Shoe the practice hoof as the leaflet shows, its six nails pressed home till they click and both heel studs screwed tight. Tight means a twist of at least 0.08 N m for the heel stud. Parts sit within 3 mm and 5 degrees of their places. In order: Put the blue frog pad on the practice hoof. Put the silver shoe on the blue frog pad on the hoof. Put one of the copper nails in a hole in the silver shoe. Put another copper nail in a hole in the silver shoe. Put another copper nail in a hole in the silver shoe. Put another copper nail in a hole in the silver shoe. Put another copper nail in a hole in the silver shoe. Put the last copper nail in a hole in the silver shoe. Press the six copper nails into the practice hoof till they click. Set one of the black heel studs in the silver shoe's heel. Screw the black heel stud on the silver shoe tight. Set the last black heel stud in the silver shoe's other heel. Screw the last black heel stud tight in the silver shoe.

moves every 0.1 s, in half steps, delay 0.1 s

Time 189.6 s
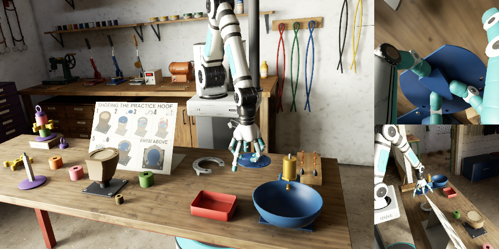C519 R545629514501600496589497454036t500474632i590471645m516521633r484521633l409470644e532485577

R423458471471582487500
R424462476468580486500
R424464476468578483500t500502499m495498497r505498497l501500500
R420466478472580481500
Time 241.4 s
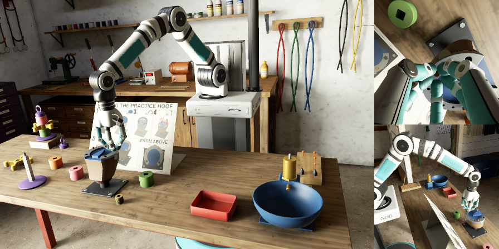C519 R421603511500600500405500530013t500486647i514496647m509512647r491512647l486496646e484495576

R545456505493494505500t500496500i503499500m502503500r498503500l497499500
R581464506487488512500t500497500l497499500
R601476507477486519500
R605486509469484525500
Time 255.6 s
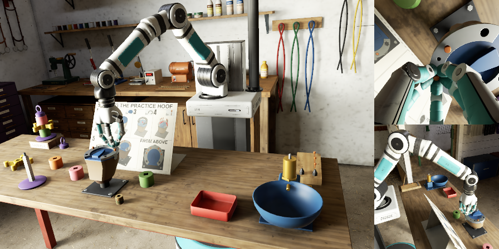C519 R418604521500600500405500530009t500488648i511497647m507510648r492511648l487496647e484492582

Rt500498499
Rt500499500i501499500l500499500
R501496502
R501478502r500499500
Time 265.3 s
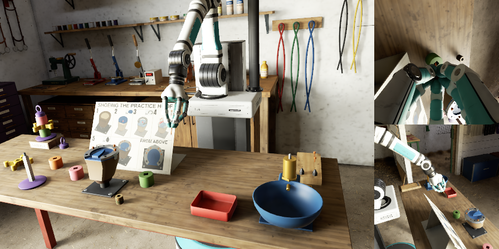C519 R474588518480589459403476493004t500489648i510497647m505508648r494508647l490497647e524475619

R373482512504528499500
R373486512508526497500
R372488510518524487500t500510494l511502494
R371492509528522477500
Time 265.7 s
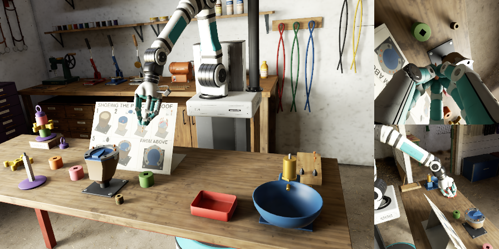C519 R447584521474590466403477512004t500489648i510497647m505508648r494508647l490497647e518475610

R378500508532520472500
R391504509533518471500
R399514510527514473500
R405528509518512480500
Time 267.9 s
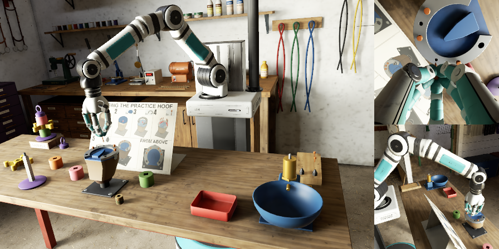C519 R406594525500600500405500530003t500489647i510497647m505508648r494508647l490496647e480494584

R500508500
R500506503
R499506506
R499506506
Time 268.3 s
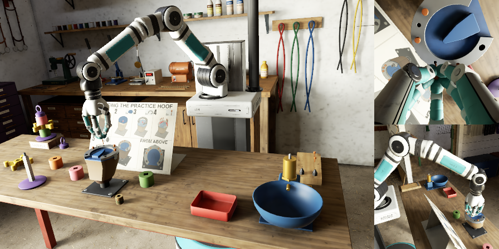C519 R405596525500600500405500530003t500489647i510497647m505508648r494508647l490496647e480494583

R499504506
R500504503
R501504502
R503504500
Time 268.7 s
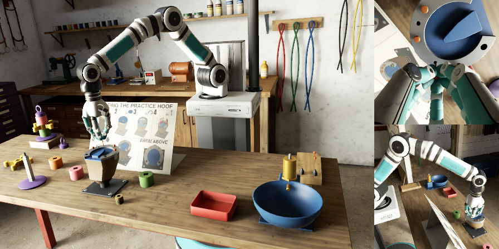C519 R405598525500600500405500530003t500489647i510497647m505508648r494508647l490496647e479495583

R503504500
R503506500
R504508502
R502508503
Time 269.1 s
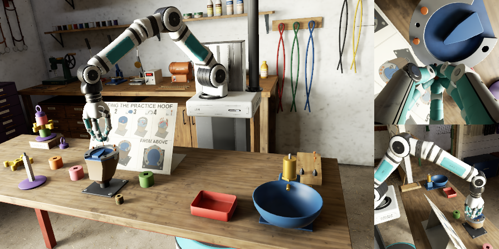C519 R405599525500600500405500530003t500489647i510497647m505508648r494508647l490496647e479495583

R502508503
R502510503
R501510502
R501508502
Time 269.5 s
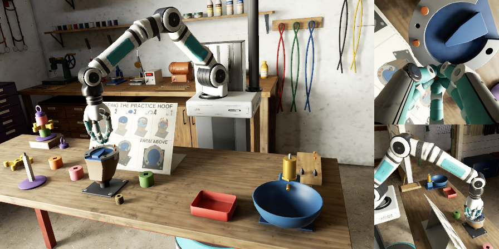C519 R406602526500600500405500530003t500489647i510497647m505508648r494508647l490496647e478496582

R501508502
R502506503
hold
hold
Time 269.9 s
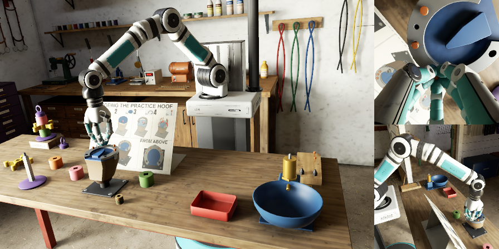C519 R406604526500600500405500530003t500489647i510497647m505508648r494508647l490496647e478496582

Ri489504494m493489493r508491494l509503495
Rt500504498i495502497m497495497r504496497l504501498
Rt500499500i501500500m499500500r500500499l500499500
Rm500501500r500500499
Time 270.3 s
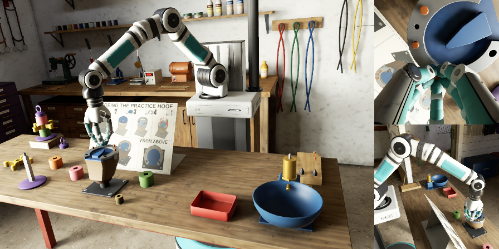C519 R406604526500600500405500530005t500489648i510497647m506508648r494508648l489496647e478496582

Rt500499500l499500500
Ri500500499m500501499r500501499l499500499
Rt500498499i502499499m501501499r499501500l498500499
Rt500496499i504498499m502503499r498503500l496499499
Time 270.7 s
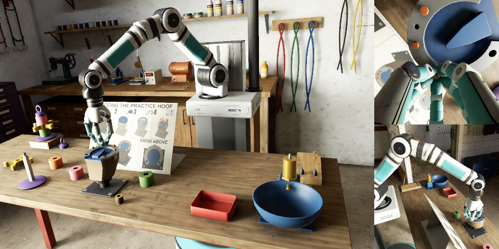C519 R406604526500600500405500530008t500487648i512496647m507509648r493510647l488496647e478496582

Rt500498499i503499500m502503499l498500500
Ri501500500
Rt500501500r500501499
R506484498m501500500l501500500
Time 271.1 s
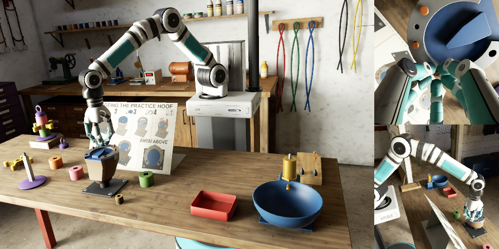C519 R406604526500600500405500530014t500485647i514495647m508512647r491512647l485495647e478496582

R514466495500498500500t500499500r500501500l500500499
R542464487495494506500t500497500i503499500m502502500r498503500l497499500
R579478476488488514500
R606486469479484522500
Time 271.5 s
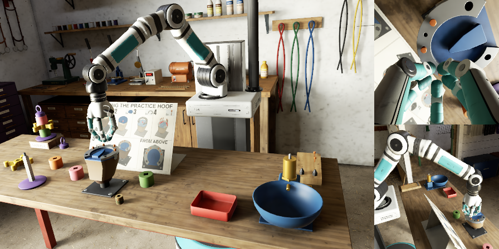C519 R412598523497600497404498527017t500483647i515495647m510513647r491513646l485495646e482493584

R614492467471480528500
R618498470468480530500
R621502470467478526500
R624504470474476519500
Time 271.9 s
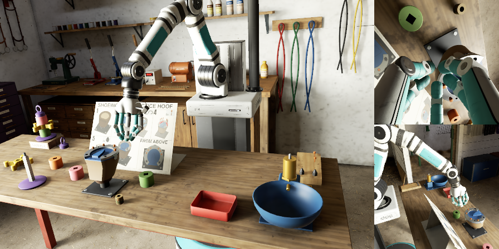C519 R436597515478594475403481515020t500482647i517494647m511514647r490515646l483494647e502481593

R623504473486476508500
R625506475496476501500
R623506476499474498500
R624506480498472497500
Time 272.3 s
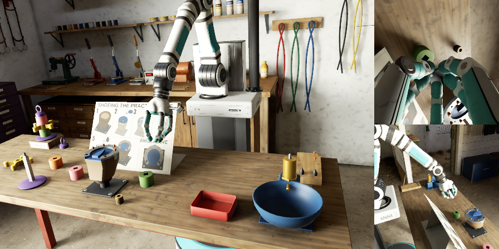C519 R464598508478590462403476499020t500482647i517494647m511514647r490515646l483494647e514477601

R625506482498472497500
R624508485499472498500
R626508486499470498500
R626510491500470497500
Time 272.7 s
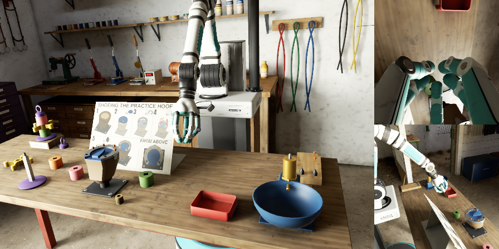C519 R491600504487589457405476479020t500482647i517494647m511514647r490515646l483494647e519476604

R627510493500470497500
R626510494500470497500
R626512498500470497500
R627512503500470497500
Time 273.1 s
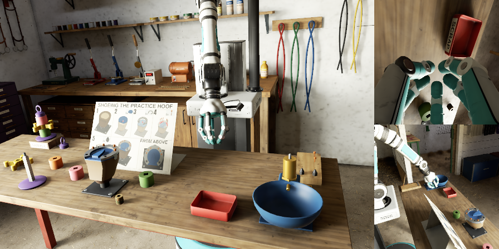C519 R519602502497589455412476459020t500482647i517494647m511514647r490515646l483494647e523476604

R627512505500470497500
R625512506502470496500
R626514508502470496500
R627514513502470496500
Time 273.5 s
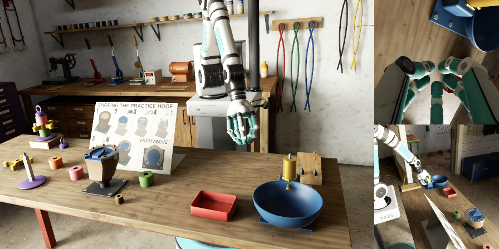C519 R547605503508589456423478441020t500482647i517494647m511514647r490515646l483494647e526476601

R626514515502470499500
R628516517508472501500
R628516517522472507500
R626518518534474513500
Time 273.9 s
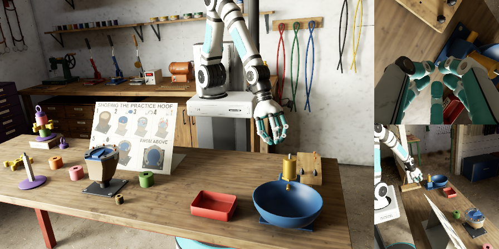C519 R575609507516591463437480425020t500482647i517494647m511514647r490515646l483494647e533478596

R626520521542474521500
R621520524542476524500
R611522524534478520500
R587524522522484514500
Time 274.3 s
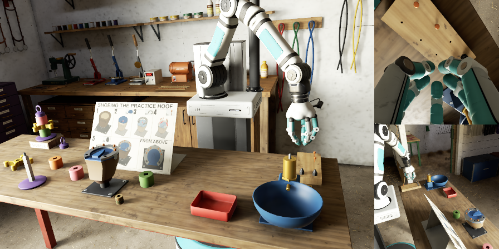C519 R601613512505600492455495411020t500482647i517494647m511514647r490515646l483494647e548486582

R558522515510490507500
R530514511504494502500
R509506506
hold
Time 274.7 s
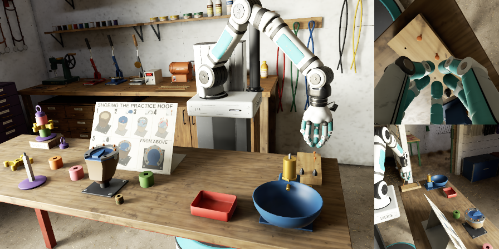C519 R613618515499600500461500408020t500482647i517494647m511514647r490515646l483494647e559493576

hold
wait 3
R496498501
hold
hold
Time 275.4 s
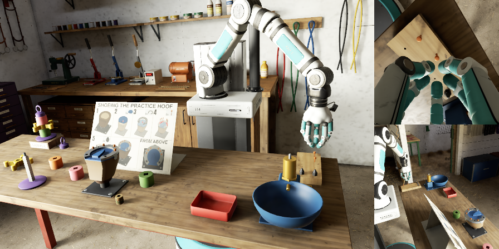C519 R612618515500600500461500408020t500482647i517494647m511514647r490515646l483494647e559493576

hold
R500518503
R500540503
R500552503499500498500
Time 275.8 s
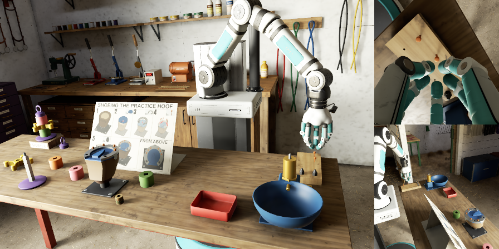C519 R612621515500600500461500408020t500482647i517494647m511514647r490515646l483494647e559494576

R501550502
R500542503
R498530501
R498516501
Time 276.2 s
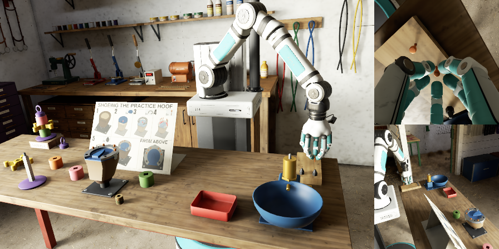C519 R613631515500600500461500408020t500482647i517494647m511514647r490515646l483494647e563498572

hold
hold
Rt500502500i498501500m498498500r501499500l502501500
Rt500506500i495502500m496495500r503496500l505502500
Rl505502500
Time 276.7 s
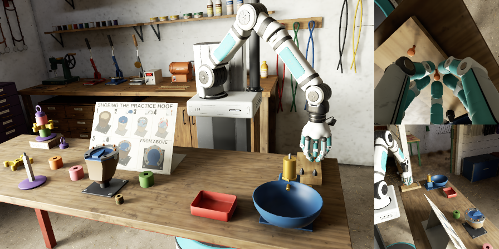C519 R612633515500600500461500408018t500483647i516495647m510513647r490514647l483495647e564499571

Rt500506500i494502500m496495500r503496500l506502500
Rt500506500i494502500m496495500r503495500l506502500
Rt500506500i494502500m496494501l506502500
Rt500501499i492503501m498497499r504495499l506501500
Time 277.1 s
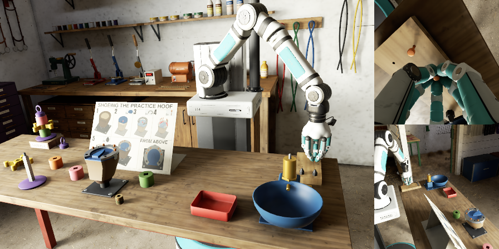C519 R612633515501600500461500408007t500489648i511497648m506509649r493510648l489497648e564499571

Rt500505497i492502498m496494495r503496497l506501496
Rt500508495i490502493m492490492r505492495l510503493
Rt500511494i487504489m490487490r507490492l513505490
Rm491488491
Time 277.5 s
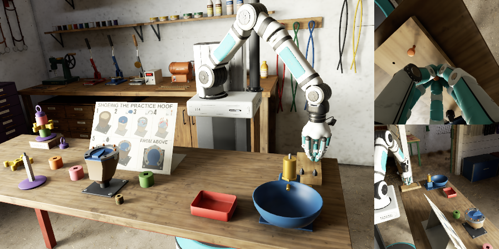C519 R612633515500600500461500408005t500490647i509498649m506508648r494509647l490497648e564499571

Ri488503492l513504492
hold
Rr506491494
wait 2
R498476501
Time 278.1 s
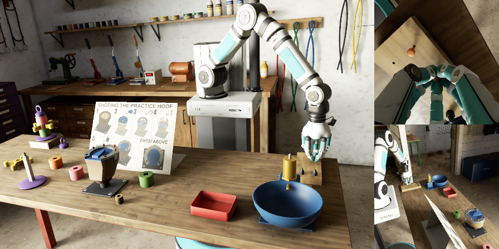C519 R612633515500600500461500408004t500490647i509497648m506508648r494509647l490497647e564499571

R494454502
R475446503497502500500
R451448500495506496500
R418450499483512487500
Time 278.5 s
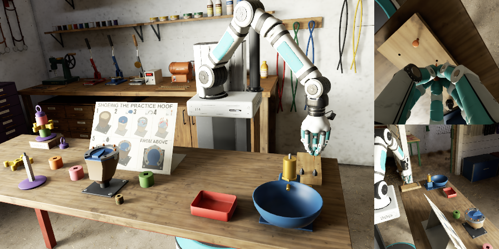C519 R610625515501600499461499408004t500490647i509497648m506508648r494509647l490497647e560495574

R391452502470518479500
R376456505461520474500
R375460504458522476500
R374462502467524484500
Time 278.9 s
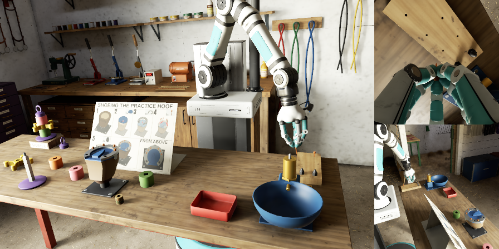C519 R589615514514597479449488415004t500490647i509497648m506508648r494509647l490497647e542482588

R376464502479526491500
R375466501488528497500
R372466500496528501500i489503493m490489491
R371466499500530503500
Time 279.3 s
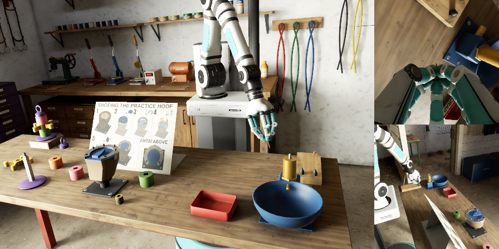C519 R562607514516589458433479429004t500490647i509497648m506508648r494509647l490497647e528476605

R372468500500532503500
R371468501500532503500
R371468501501532502500
R369470503502534503500
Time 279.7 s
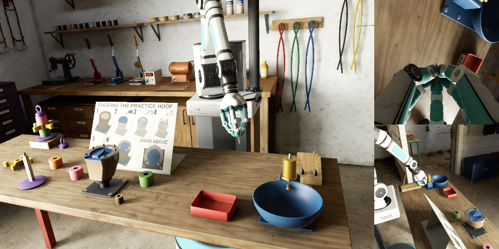C519 R535600514506589454418478447004t500490647i509497648m506508648r494509647l490497647e524475617

R369472503502534503500
R370474504502534503500
R370474504502534503500
R370474504501534504500
